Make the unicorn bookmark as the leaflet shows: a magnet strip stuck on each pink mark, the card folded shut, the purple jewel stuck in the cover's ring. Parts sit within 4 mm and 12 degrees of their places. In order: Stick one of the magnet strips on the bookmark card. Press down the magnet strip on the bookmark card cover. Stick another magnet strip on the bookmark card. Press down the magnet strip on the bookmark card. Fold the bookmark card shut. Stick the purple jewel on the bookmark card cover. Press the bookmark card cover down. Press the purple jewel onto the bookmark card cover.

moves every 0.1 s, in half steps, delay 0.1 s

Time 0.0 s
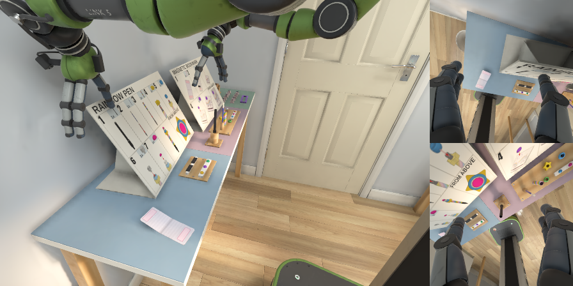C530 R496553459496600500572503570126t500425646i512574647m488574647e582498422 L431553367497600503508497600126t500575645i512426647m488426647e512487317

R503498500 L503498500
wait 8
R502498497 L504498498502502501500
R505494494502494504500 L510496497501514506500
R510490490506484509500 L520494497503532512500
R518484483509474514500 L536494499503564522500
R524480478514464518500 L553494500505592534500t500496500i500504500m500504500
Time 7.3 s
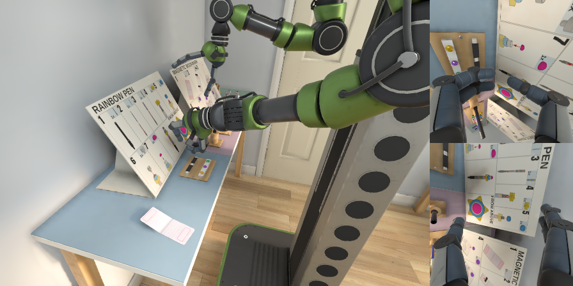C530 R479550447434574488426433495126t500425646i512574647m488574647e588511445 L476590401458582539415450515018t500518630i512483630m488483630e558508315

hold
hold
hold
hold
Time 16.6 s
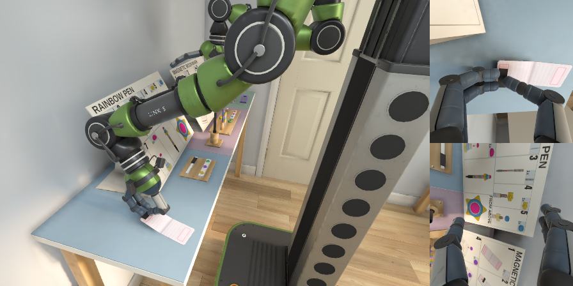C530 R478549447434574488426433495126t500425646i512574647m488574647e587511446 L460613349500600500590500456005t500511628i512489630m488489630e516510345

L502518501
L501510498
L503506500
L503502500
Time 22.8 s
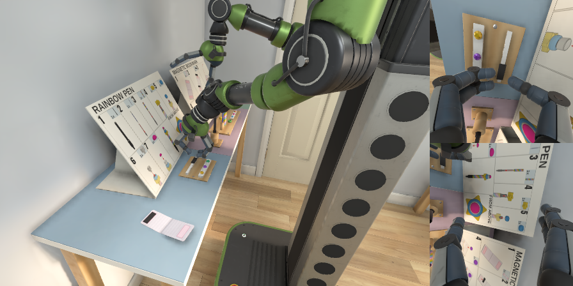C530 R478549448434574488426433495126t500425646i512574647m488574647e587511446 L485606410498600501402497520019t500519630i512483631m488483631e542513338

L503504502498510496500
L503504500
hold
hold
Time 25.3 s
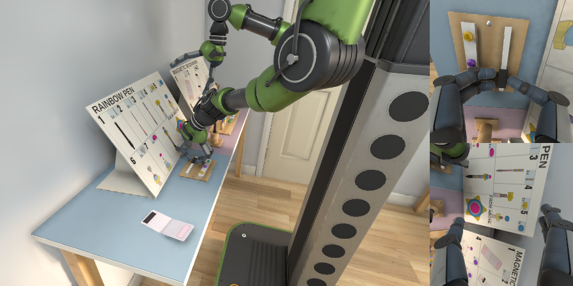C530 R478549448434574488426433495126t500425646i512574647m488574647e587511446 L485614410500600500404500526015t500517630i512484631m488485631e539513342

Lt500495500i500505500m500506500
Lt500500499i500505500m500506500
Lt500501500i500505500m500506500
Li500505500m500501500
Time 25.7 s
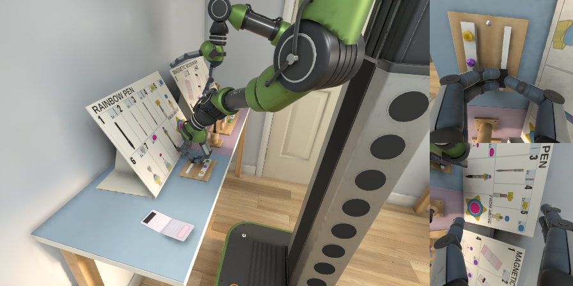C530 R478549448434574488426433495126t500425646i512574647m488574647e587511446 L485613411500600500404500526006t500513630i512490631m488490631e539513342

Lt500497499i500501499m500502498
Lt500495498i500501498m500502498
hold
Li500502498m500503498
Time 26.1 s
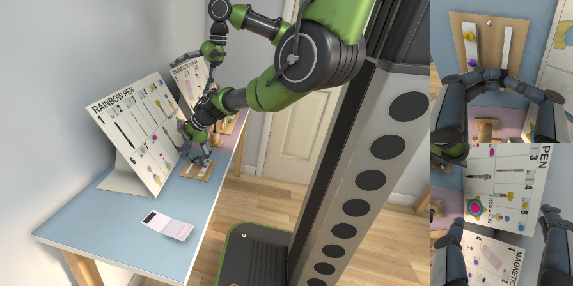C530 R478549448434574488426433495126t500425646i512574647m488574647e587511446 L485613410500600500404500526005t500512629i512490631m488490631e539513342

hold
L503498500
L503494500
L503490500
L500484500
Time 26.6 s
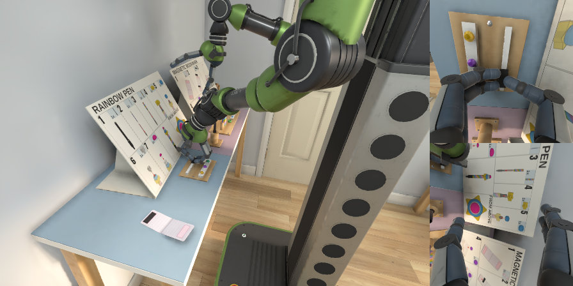C530 R478549448434574488426433495126t500425646i512574647m488574647e587511446 L485613410500600500404500526005t500512629i512490630m488490631e539513342

L501478498
L501470498
L501466498
L500472500
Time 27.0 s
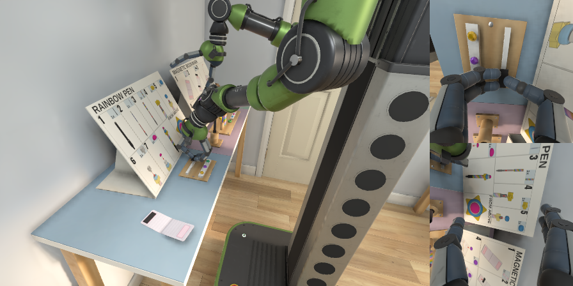C530 R478549448434574488426433495126t500425646i512574647m488574647e587511446 L485610410500600500404500526005t500512629i512490630m488491631e540513340

hold
hold
hold
L503500500
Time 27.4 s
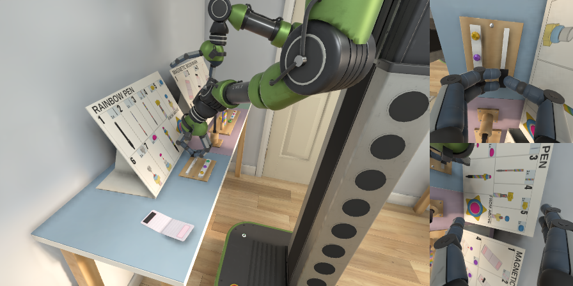C530 R478549448434574488426433495126t500425646i512574647m488574647e587511446 L485607411500600500404500526005t500512629i512490630m488491631e541513339

hold
L501498496504492505500
L498496489508480513500
L497492478516458522500
L495490464528434533500
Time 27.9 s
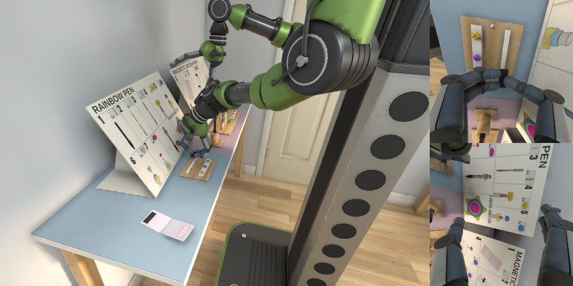C530 R478549448434574488426433495126t500425646i512574647m488574647e587511446 L484607410497600502402496520005t500512629i512490630m488491631e541513338

L493486450541416539500
L490486440550404540500t500496498i500501500
L491486433558398533500
L491490423564394525500
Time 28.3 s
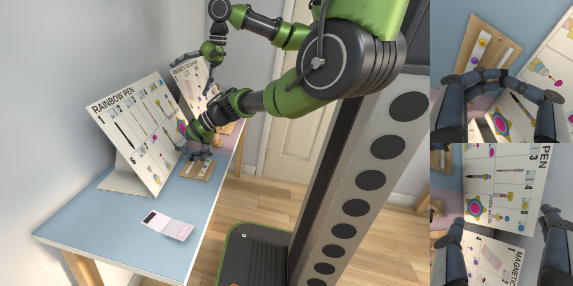C530 R478549447434574488426433495126t500425646i512574647m488574647e587511446 L483605402473595517407478472005t500512629i512490630m488491631e545512331

L492492411566392512500
L495496401566392499500
L497498395562392484500
L500500390556394472500
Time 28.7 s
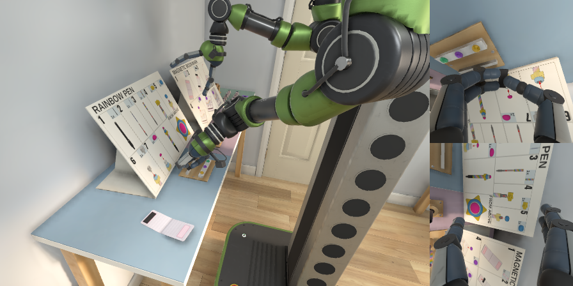C530 R478549447434574488426433495126t500425646i512574647m488574647e587511446 L481603388454584528442495419005t500512629i512490631m488490631e548511323

L502502388549396462500
L506504386541396453500
L506506386531396446500
L508508386522396441500
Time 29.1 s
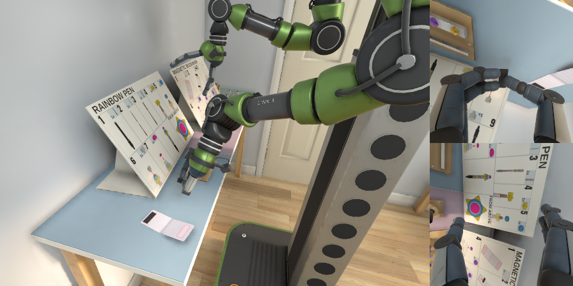C530 R478549447434574488426433495126t500425646i512574647m488574647e587511446 L480604369457587524500526404005t500512629i512490631m488490631e559509321

L509512389511398438500
L512516388504398438500
L514518395496402442500
L514518405490412447500
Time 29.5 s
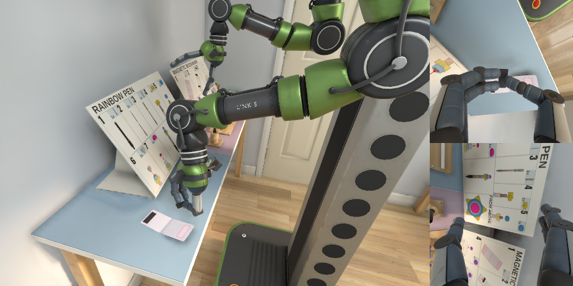C530 R478549448434574488426433495126t500425646i512574647m488574647e587511446 L482607350479597512561522424005t500512629i512490631m488490631e559511334

L511514426487430460500
L509508449489454472500
L506506472492474484500
L504506488
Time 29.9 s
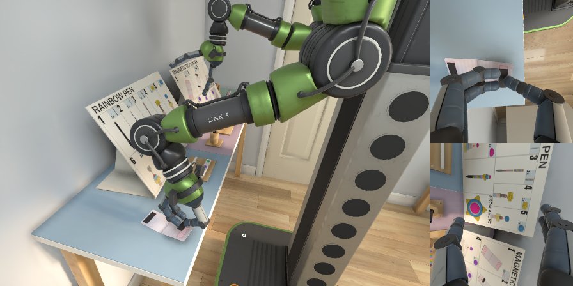C530 R478549447434574488426433495126t500425646i512574647m488574647e587511446 L484609339498600502588503452005t500512629i512490631m488490631e547513340

L501506496
hold
hold
L503500500
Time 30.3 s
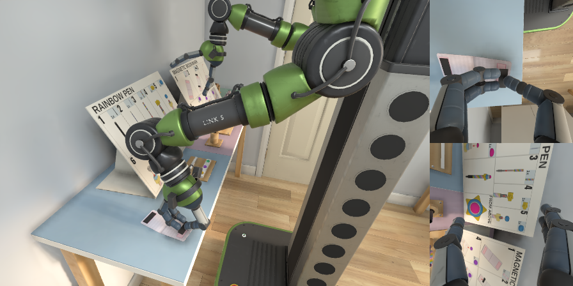C530 R478549447434574488426433495126t500425646i512574647m488574647e587511446 L484610338500600500589500455005t500512629i512490631m488490631e544513341

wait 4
L502498501
hold
hold
L500510503500502500500
L498520503
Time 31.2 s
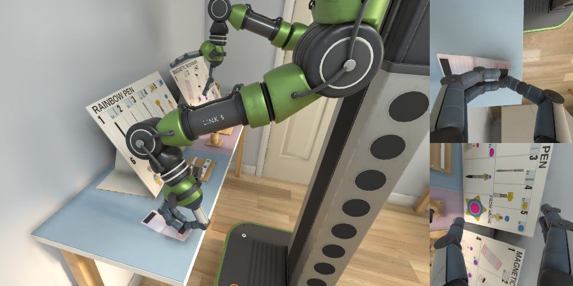C530 R478549447434574488426433495126t500425646i512574647m488574647e587511446 L484610338500600500589500455005t500512629i512490631m488490631e544513341

L498528503
L499528502500502500500
L500522500
L500516500
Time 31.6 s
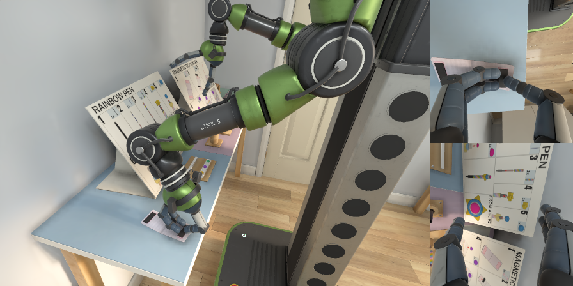C530 R478549447434574488426433495126t500425646i512574647m488574647e587511446 L484614338500600500589500454005t500512629i512490631m488490631e542513341

L500510500
L500506500
hold
hold
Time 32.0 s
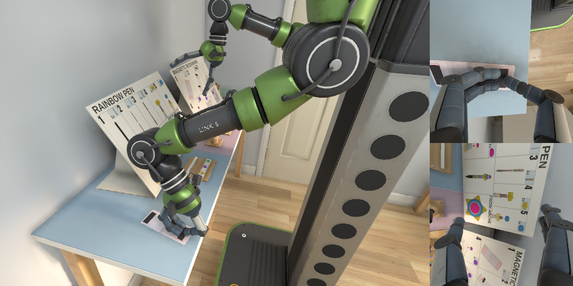C530 R478549447434574488426433495126t500425646i512574647m488574647e587511446 L484616338500600500588500453005t500512629i512490631m488490631e540513341

hold
Lt500498499i500501500m500502500
Lt500501500i500501500m500501500
Lt500502500i500498500m500498500
L503498500t500503500i500497500m500497500
Lt500504500i500495500m500495500
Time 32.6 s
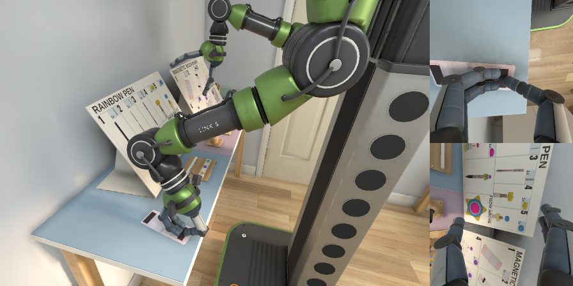C530 R478549447434574488426433495126t500425646i512574647m488574647e587511446 L484616338500600500588500453005t500512629i512490631m488490631e540513341

hold
hold
hold
L500498500
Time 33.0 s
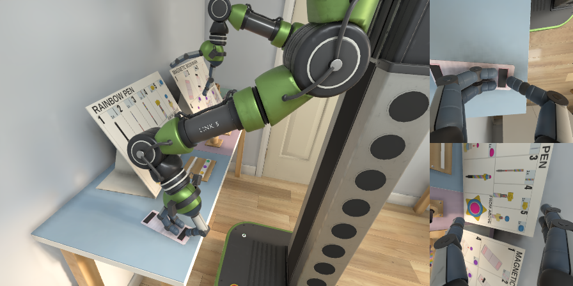C530 R478549447434574488426433495126t500425646i512574647m488574647e587511446 L484616338500600500588500453014t500516629i512485631m488485631e540513341

L500494500
L507492498
L519494492
L524500488m500500499
L520508490
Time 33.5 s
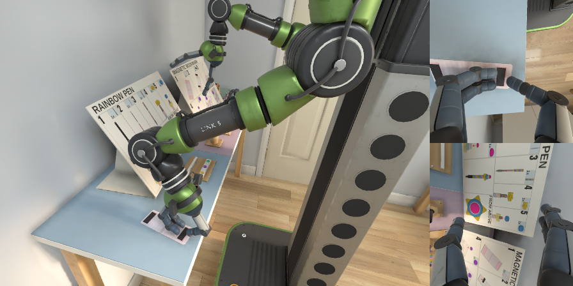C530 R478549447434574488426433495126t500425646i512574647m488574647e587511446 L485615337500600500588500453014t500516629i512485631m488485631e542513341

L511510496
hold
hold
Lm500499501
hold
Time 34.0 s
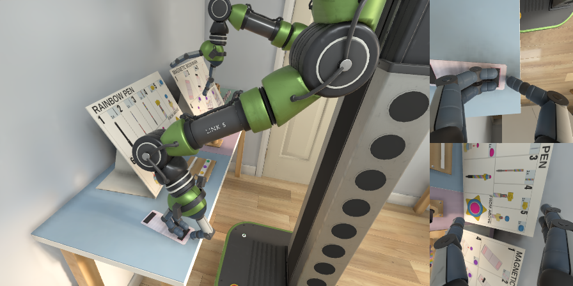C530 R478549447434574488426433495126t500425646i512574647m488574647e587511446 L487616337500600500588500453013t500516629i512486630m488486630e543513341

Li500499501
R502500497
R500510483498498503500 L503496500m500498501
R497522460492496507500 L503490500500494500500t500504500i500494501m500493501
R495540426489492512500 L497480500501468498500t500513501i500483501m500483501
R494554398485490516500 L490472503500438500500t500516501i500482500m500483500
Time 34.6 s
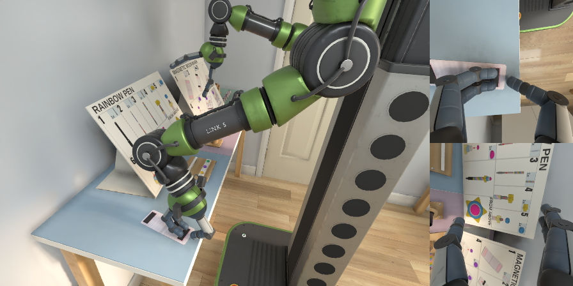C530 R478551445433573486427432495126t500425646i512574647m488574647e587511447 L487616337500600500589500454016t500517629i512484631m488484631e543513341

R494564378482488517500 L488466503502408501500t500513500i500488499m500488499
R494566372481488518500 L488466503502390501500i500495499m500495499
R492566371482488517500 L490468503503380500500
R492568368482488517500 L492474501501378498500
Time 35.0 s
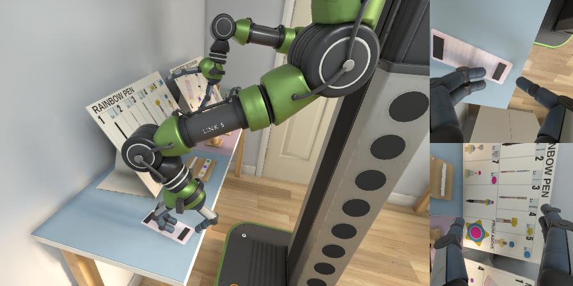C530 R476560427428565477433426497126t500425646i512574647m488574647e590511450 L485611337499600500600501495047t500532630i512469630m488468630e543513341

R491568366481488516500 L496482499501378498500
R491570363479488514500 L496490499501380498500
R493570367479488514500 L498498499501392498500
R492568368479488514500 L500504500501408498500
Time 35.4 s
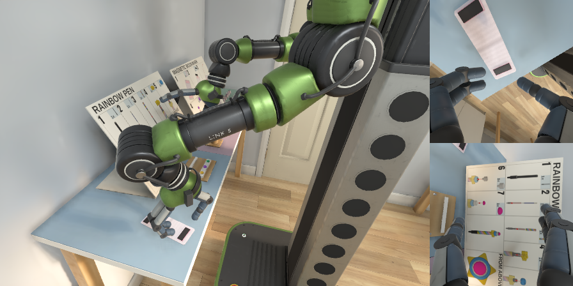C530 R473571405424556467440420501126t500425646i512574647m488574647e585512454 L483608337499600500580500560048t500533629i512468630m488468630e545513342

R494570372479488514500 L500506500501436498500
R492572374479488514500 L502506501500460500500
R494574378479486514500 L502506501500480500500
R494570385480486513500 L502506501
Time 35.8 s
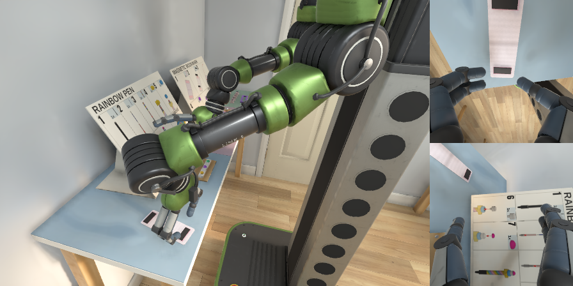C530 R471583384422545456447415507126t500425646i512574647m488574647e575513452 L483609337501600500548499588048t500533629i512468630m488468630e548513343

R497556410483490510500
R497538440488492506500
R500520470
hold
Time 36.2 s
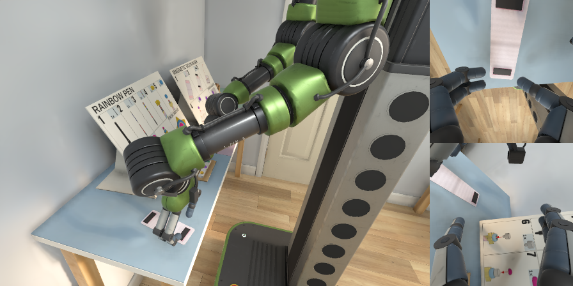C530 R470592368422535448452413512126t500425646i512574647m488574647e564513444 L483610337501600500544499590048t500533629i512468630m488468630e548513343

hold
hold
hold
L503514500
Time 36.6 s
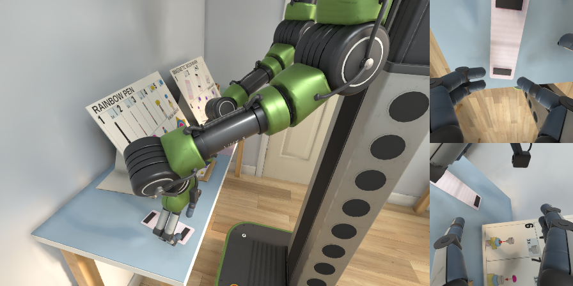C530 R470594366423535446452413512126t500425646i512574647m488574647e562513443 L483609337500600500544499590048t500533629i512468630m488468630e548513343

L503526500499500502500
L503536500
L502534501
L500528500
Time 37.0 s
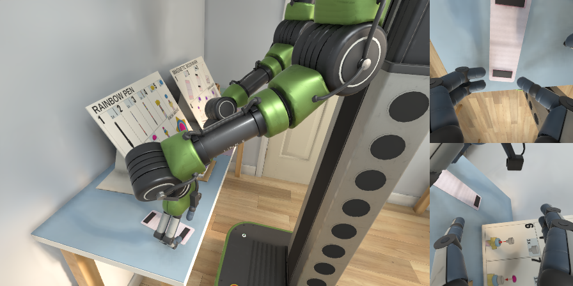C530 R470593366423535446452413512126t500425646i512574647m488574647e562513443 L483613337500600500544500590048t500533629i512468630m488468630e546513343

L500520500
L503512500
L503506500
hold
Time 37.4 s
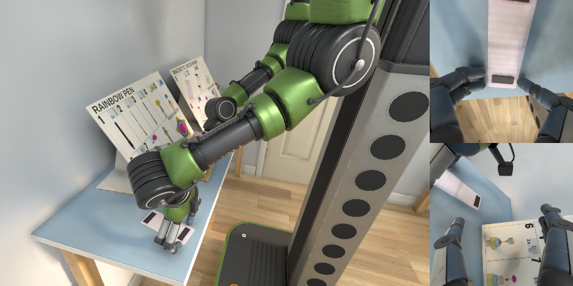C530 R470593366423535446452413512126t500425646i512574647m488574647e562513443 L483617337500600500545500590047t500533629i512468630m488468630e544513342

Lt500500501
hold
Lt500495501i500505500m500505500
hold
hold
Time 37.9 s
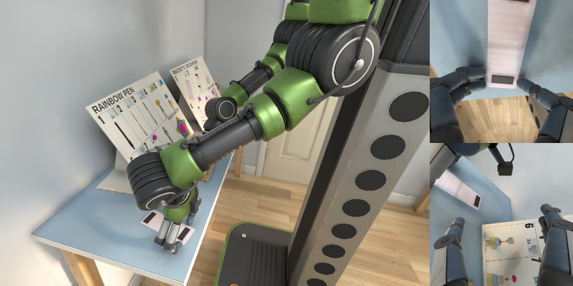C530 R470593366423535446452413512126t500425646i512574647m488574647e562513443 L483617337500600501544499590045t500532629i512470630m488470630e544513342

Lt500496501i500505500m500505500
Lt500496500i500505500m500505500
Lt500496500
Lt500499500i500501500m500501500
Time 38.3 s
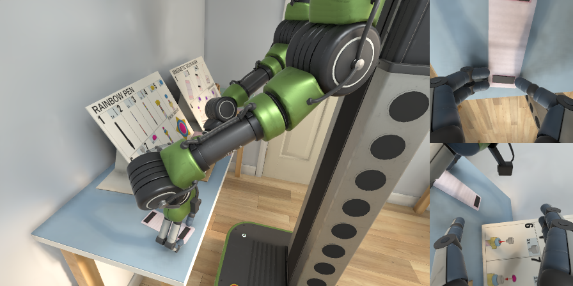C530 R470593366423535446452413512126t500425646i512574647m488574647e562513443 L483617337500600501544499590038t500529629i512475631m488475631e544513342

Lt500497499i500502499m500501499
Lt500496499m500502499
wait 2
L501496498
L500484500499502502500
L494454501499516502500
L488426503500534500500
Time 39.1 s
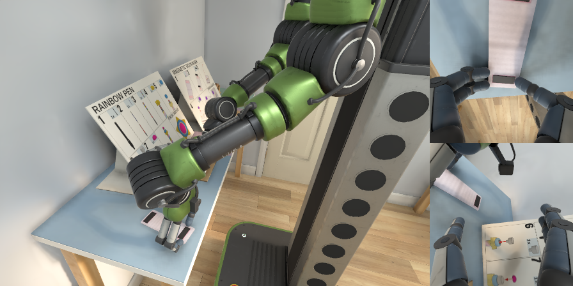C530 R470593366423535446452413512126t500425646i512574647m488574647e562513443 L483616337500600500545500589038t500529629i512474631m488475630e544513342

L479434504500552500500
R502500501 L474458505500564500500
R492506494499500502500 L472484504500566500500
R478512486 L475494504500558500500
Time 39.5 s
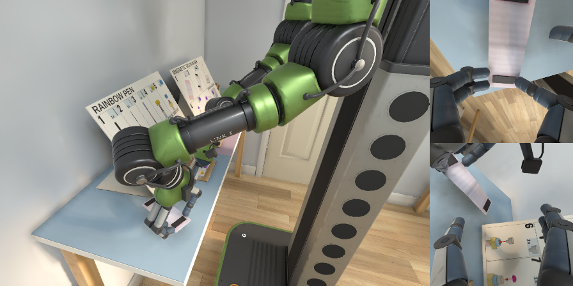C530 R470594366423535446452413512126t500425646i512574647m488574647e562513443 L479606338499600500568500573038t500529629i512474631m488475630e544513342

R459516471 L483498502498538499500
R449518464 L493502502500520497500
R458510469 L499510502
L503522500
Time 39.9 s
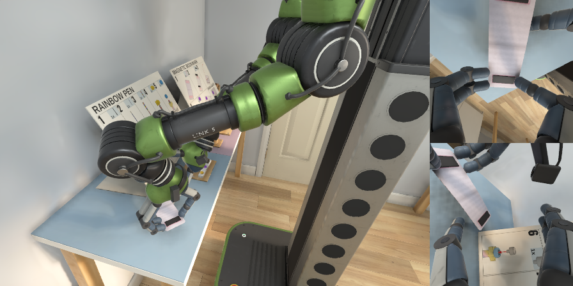C530 R463596362423534446453413513126t500425646i512574647m488574647e555512438 L477606338500600500582500557038t500529629i512474631m488475630e539513341

L503532500
R503496500 L502538501
R504494498 L502538501
R505492496 L502534501
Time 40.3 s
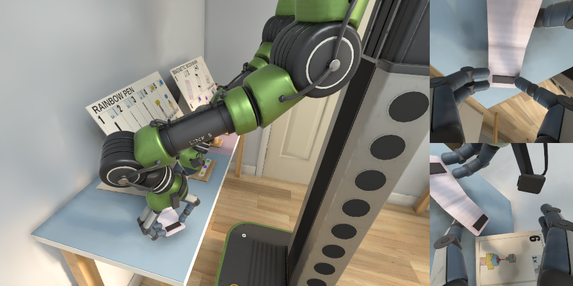C530 R461596360423534446453413513126t500425646i512574647m488574647e551511435 L477612338501600500583499556038t500529629i512474631m488474630e536513340

R506492495 L502526501
R509490492 L502518501
R511486488 L503512502
R515484484
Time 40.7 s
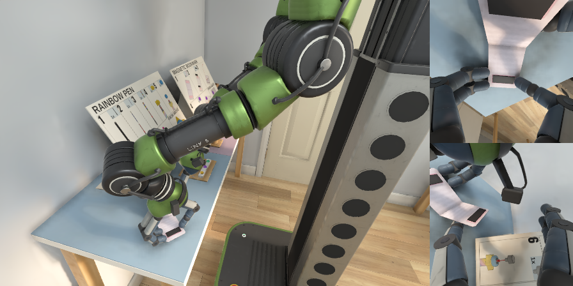C530 R462595359423534446453413513126t500425645i512574647m488574647e552511435 L476616338501600500583499556038t500529629i512474631m488474631e533513340

R518486479
R520490477
R520494477
R518500479
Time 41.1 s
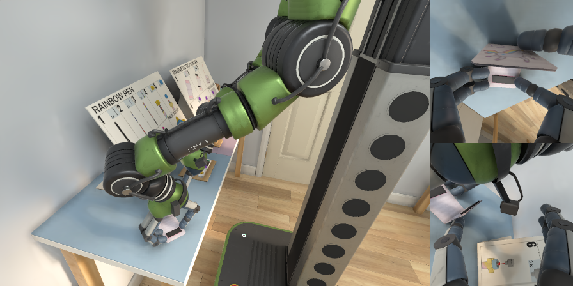C530 R465593356423534446453413513126t500425645i512574647m488574647e554511435 L477617338501600500583499556038t500529629i512474631m488474631e533513340

R517504480
R515506484
R510504490
hold
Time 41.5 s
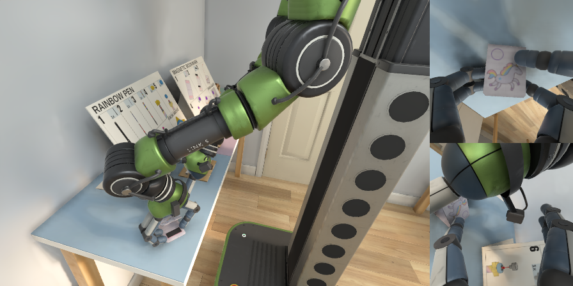C530 R467594352423534446453413513126t500425645i512574647m488574647e554511434 L477617338501600500583499556038t500529629i512474631m488474631e532513340

R503500500
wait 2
Lt500498500i500502500m500502500
R502500501 L503498500t500499500i500501500m500501500
Lt500502500i500498500m500498500
L505496496t500503500i500497500m500497500
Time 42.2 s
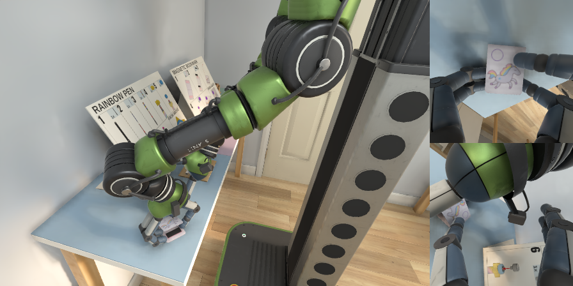C530 R467594352423534446453413513126t500425645i512574647m488574647e554511433 L477617338501600500583499556038t500529629i512474631m488474631e533513340

L510496487t500505502i500495500m500495500
L517496478t500503500i500495500m500495500
L528496466
L533496460499500502500
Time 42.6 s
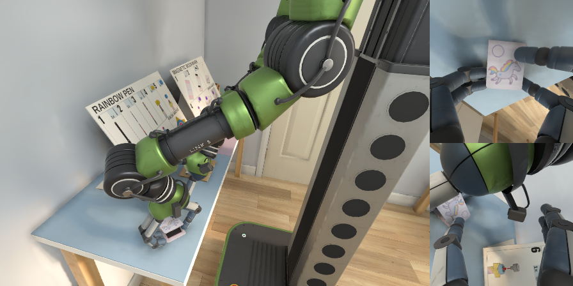C530 R467594352423534446453413513126t500425645i512574647m488574647e553511433 L478616336501600500583499556045t500533630i512470631m488470631e534513340

L534492455
R503496502 L534486455
R508490509 L528476463
R516480519 L522468474
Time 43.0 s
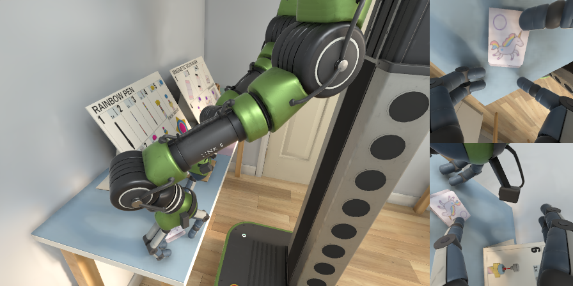C530 R467594352423534446453413513126t500425645i512574647m488574647e553511433 L483615329500600500583500556048t500533629i512468631m488468631e538513340

R525474536 L514466488
R529470547 L508470496
R524478541 L503480500
R515486524 L503490500
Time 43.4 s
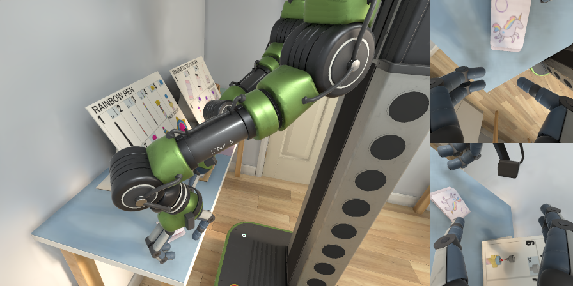C530 R470591356423534446452413513126t500425645i512574647m488574647e559512439 L485610326500600500583500556048t500533629i512468631m488468631e542513342

hold
hold
hold
hold
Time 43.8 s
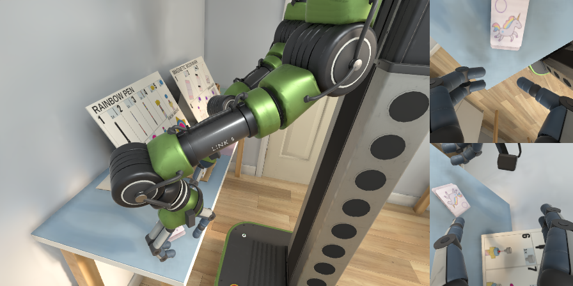C530 R472589359423534446453413513126t500425645i512574647m488574647e562513442 L485609326500600500583500556048t500533629i512468631m488468631e542513342

R506482529505502494500 L487492518510502513500t500492501i500508500m500508500
R507464560511504488500 L470488540522504527500t500488501i500512500m500512500
R508444602517508480500 L451482581538510546500t500488500i500512500m500512500
R510432630521510476500 L441482618547512558500t500491500i500509500m500509500
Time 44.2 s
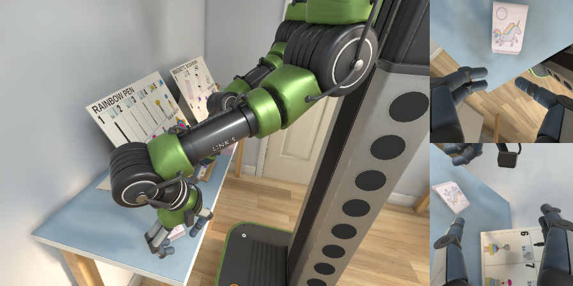C530 R472588362424537447450414511126t500425645i512574647m488574647e565513445 L483609328495600505583502556037t500527630i512473631m488473631e543513342

R511424651524512475500 L447484650543516555500t500497498i500502499m500502499
R513422662524512475500 L461488668532514544500t500497500i500503500m500503500
R514424668524512478500 L484492671514514525500t500499499i500501499m500501499
R514426668523514480500 L506496668497514508500t500497499i500503499m500503499
